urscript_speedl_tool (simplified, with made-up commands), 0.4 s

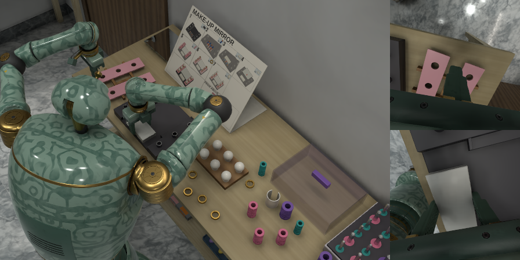R -198 1401 1094, -3 100 3, 79 0 62, 58. L -382 1332 1293, -1 100 0, -62 0 79, 0. Base. Camera 1438, 0 79 61, 100 0 0

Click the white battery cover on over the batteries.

right: speedl(in_tool([0.003, 0.001, 0.007, -0.01, -0.08, 0.01]), a=5)
right: rq_move(143)
left: speedl(in_tool([0.000, 0.000, 0.000, 0.00, 0.00, 0.00]), a=5)
left: rq_move(254)
set_base([0.000, 0.000, -0.002])
